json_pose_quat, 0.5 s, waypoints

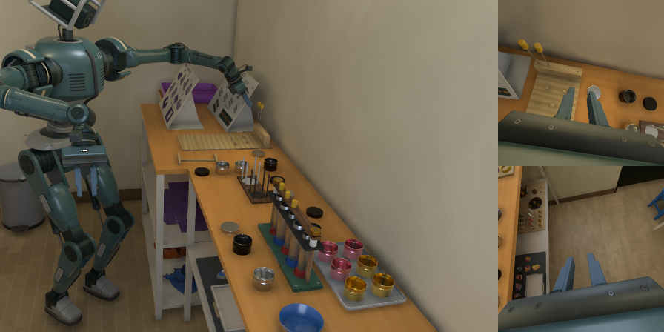R 590 -488 229, 42 -40 -82, -67 -74 1, 25. L 545 552 230, 42 39 -82, 67 -75 -1, 24. Base. Camera 1408 -1265 830, -38 83 -41, 89 45 9
{"right": {"position": [0.590, -0.488, 0.229], "rotation": [0.115, 0.889, -0.343, 0.281], "gripper": 0.025}, "left": {"position": [0.545, 0.552, 0.230], "rotation": [0.112, -0.891, -0.339, -0.279], "gripper": 0.024}, "base": [0.000, 0.000, 0.000]}

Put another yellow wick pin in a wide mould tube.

{"right": {"position": [0.590, -0.488, 0.230], "rotation": [0.115, 0.889, -0.342, 0.281]}, "left": {"position": [0.545, 0.553, 0.230], "rotation": [0.111, -0.891, -0.339, -0.279]}, "base": [-0.030, 0.038, 0.019]}
